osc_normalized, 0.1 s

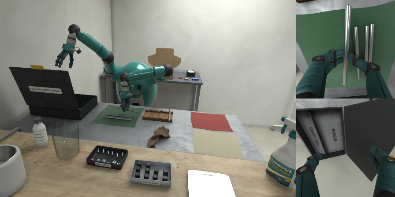R 590 -344 360, 25 -25 -93, 97 1 26, 120, tips 0 -69 145, 12 68 147, -12 68 146. L 499 35 50, 1 0 -100, 98 -18 1, 8, tips 0 13 145, 12 -12 146, -12 -12 146. Base. Camera 1723 395 621, -92 -15 -36, -17 99 3

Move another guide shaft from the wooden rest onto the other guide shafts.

[0.000, 0.000, 0.000, 0.000, 0.000, 0.000, -0.91, 0.000, 0.000, 0.000, 0.000, 0.000, 0.000, 0.000, 0.000, 0.000, 0.008, -0.048, -0.014, 0.000, 0.003, 0.071, 1.00, 0.000, 0.000, 0.000, 0.000, 0.000, 0.000, 0.000, 0.000, 0.000, 0.000, 0.000, 0.000]
